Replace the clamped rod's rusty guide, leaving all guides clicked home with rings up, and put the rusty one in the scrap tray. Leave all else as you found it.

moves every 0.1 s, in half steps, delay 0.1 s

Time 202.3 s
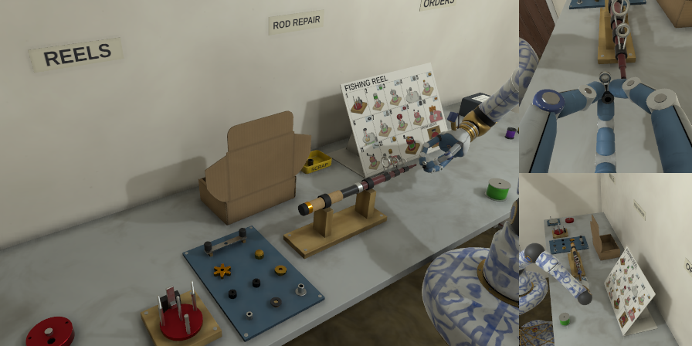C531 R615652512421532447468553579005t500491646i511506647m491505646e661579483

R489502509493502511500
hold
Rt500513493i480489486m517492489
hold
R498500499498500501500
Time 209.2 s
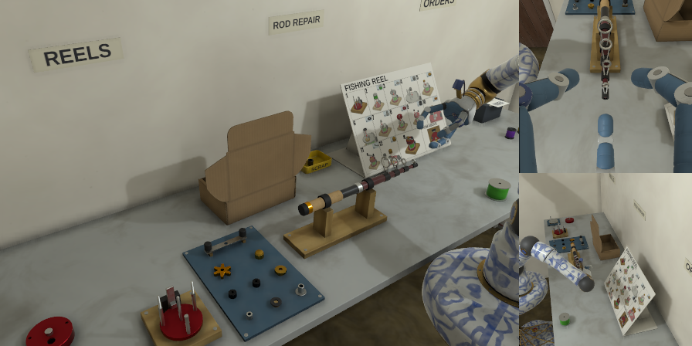C531 R617631518424543452472545585059t500462647i533519647m468519646e657570475

hold
hold
hold
hold
hold
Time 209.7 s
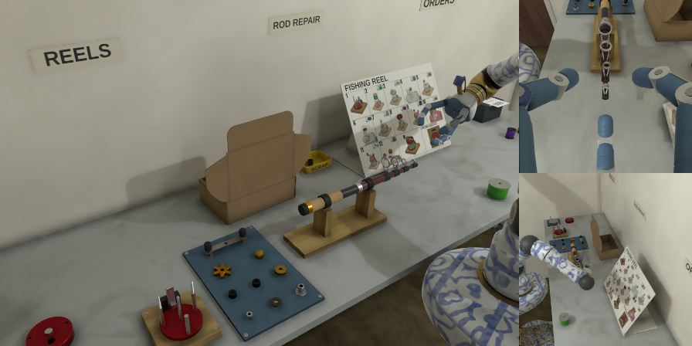C531 R617629518424544452472545585060t500462647i533519647m467519646e657569474

hold
hold
hold
hold
hold
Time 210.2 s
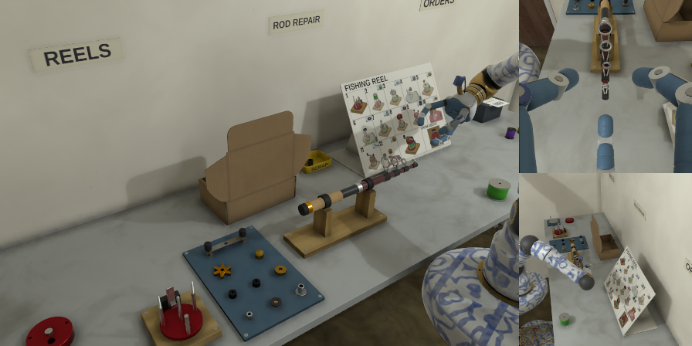C531 R617630518424543452472545585060t500462647i533519647m467519646e657569474

done
